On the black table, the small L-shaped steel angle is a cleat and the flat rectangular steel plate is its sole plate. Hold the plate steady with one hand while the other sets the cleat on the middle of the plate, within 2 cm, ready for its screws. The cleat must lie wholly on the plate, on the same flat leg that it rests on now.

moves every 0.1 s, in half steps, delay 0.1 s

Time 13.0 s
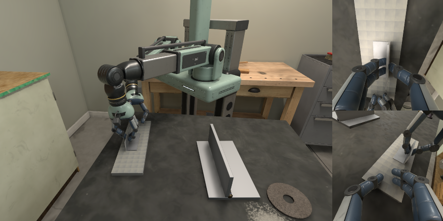C529 R465609417522560423415474455017t500483645i512517646m488517647e463568485 L459607385509600504400509503002t500510645i512491647m488491646e470547401

L496468498t500502500i500498500m500498500
L494436498t500508500i500492500m500492500
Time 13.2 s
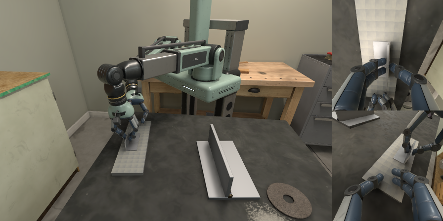C529 R465609417522560423415474455017t500483645i512517646m488517647e463568485 L459605385509600504400509502006t500512645i512489646m488489646e470547401

R498512500t500492503 L490408496t500519500i500481500m500481500
R498502500 L488386496t500525501i500475501m500475501
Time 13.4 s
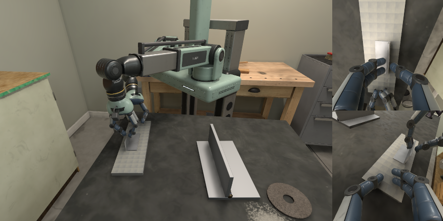C529 R465609417522560423415474455017t500483645i512517646m488517647e463568485 L459600385509600504400509502013t500516645i512486646m488486646e470543401

R498484500 L488384496t500529500i500470500m500470500
R498454500 L490402496t500521500i500478500m500478500
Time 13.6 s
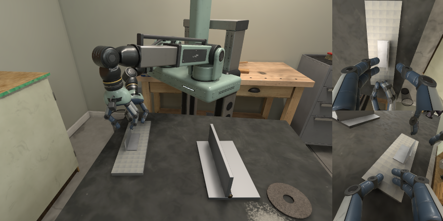C529 R465609417522560423415473455018t500482646i512517646m488517647e463568485 L458590385509600503400509502045t500532646i512470647m488470647e469536401

R500420502t500488501i500506500m500505500 L492428498
R498398506t500485498i500518500m500517500 L496456500
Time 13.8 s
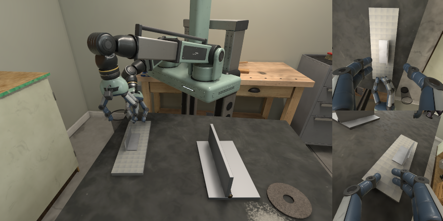C529 R465605417522561424415473454024t500476648i512517646m488517647e463566485 L457582384509600503400509502073t500546646i512456647m488456647e468528400

R498396508t500486498i500521500m500520500 L498480500
R498414506t500491498i500516500
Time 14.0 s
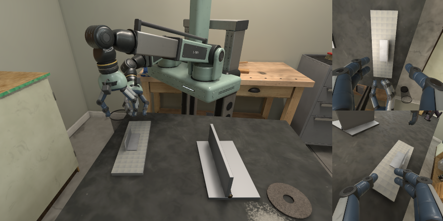C529 R465596417522561424415473454042t500467647i512526647m488526647e463560486 L457579384509600504400509502078t500548646i512453647m488453647e468524400

R498438504 Lm500499500
R498464502
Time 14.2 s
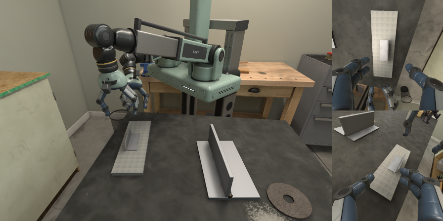C529 R465589418522561424415473454058t500461646i512536646m488536647e463553486 L457578384509600504400509503079t500549646i512453647m488453647e468523400

hold
hold
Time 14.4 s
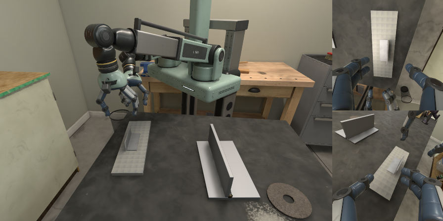C529 R465586418522561424415473454060t500461645i512538646m488538647e463550487 L457578384509600504400509503079t500549646i512453647m488452647e468523400

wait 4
R502500502 L502500502
hold
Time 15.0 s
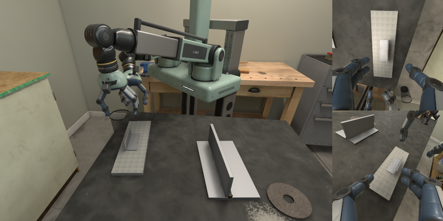C529 R465586418522561424415473454060t500461645i512538646m488538647e463550487 L457578384509600504400509503079t500549646i512453647m488452647e468523400

L502500502
hold
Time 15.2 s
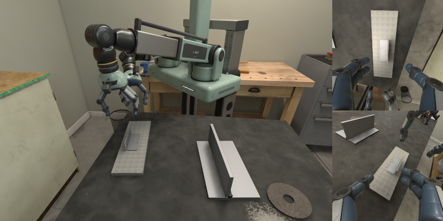C529 R465586418522561424415473454060t500461645i512538646m488538647e463550487 L457578384509600504400509503079t500549646i512453647m488452647e468524400

hold
L500498502
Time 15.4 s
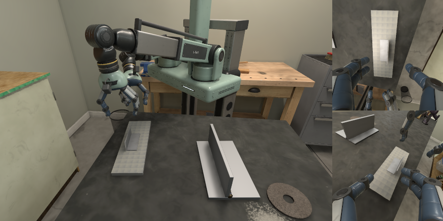C529 R465586418522561424415473454060t500461645i512538646m488538647e463550487 L457579384509600504400509503079t500549646i512453647m488452647e468524400

hold
hold
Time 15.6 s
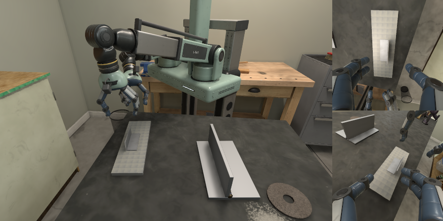C529 R465586418522561424415473454060t500461645i512538646m488538647e463550487 L457579384509600504400509503079t500549646i512453647m488452647e468524400

hold
hold
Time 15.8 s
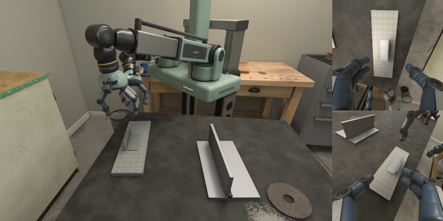C529 R465586418522561424415473454060t500461645i512538646m488538647e463550487 L457578384509600504400509503079t500549646i512453647m488452647e468524400

hold
hold
hold
hold
hold
hold
hold
hold
hold
hold
hold
hold
R500498500
done
